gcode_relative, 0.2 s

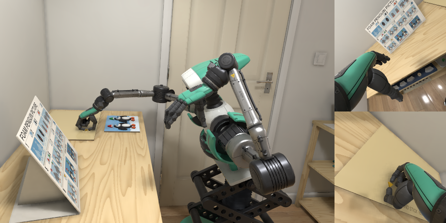R 728 -277 2, -1 0 -100, 100 -7 -1, 7, tips 17 31 107, 18 63 108, 6 43 74, -10 40 66, -22 39 59. L 339 331 273, 1 0 -100, -100 1 -1, 96, tips 15 12 123, 21 -106 124, 4 -106 125, -13 -107 122, -28 -104 102. Base. Camera 528 1135 561, -15 -94 -29, -99 13 7

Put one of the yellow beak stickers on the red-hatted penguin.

T1 G91 G1 X0.4 Y-0.2 Z0.3 A-0.5 B-0.2 C0.0 S6.3
T1 M100 (thumb) 0.0 1.6 0.7
T1 M100 (index) 0.3 -2.1 0.2
